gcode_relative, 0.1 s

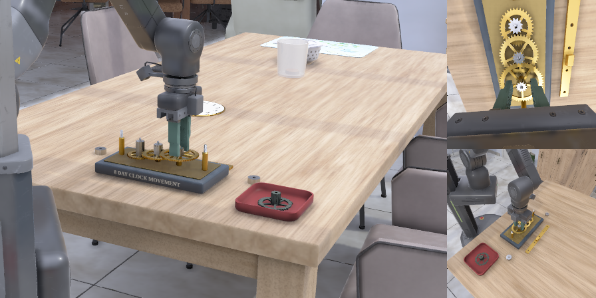R 314 -396 827, 0 0 -100, 75 -66 1, 31. Base. Camera -1093 -39 1301, 90 -29 -31, -29 -95 4

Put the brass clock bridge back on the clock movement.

G91 G1 X-0.2 Y-0.1 Z4.5
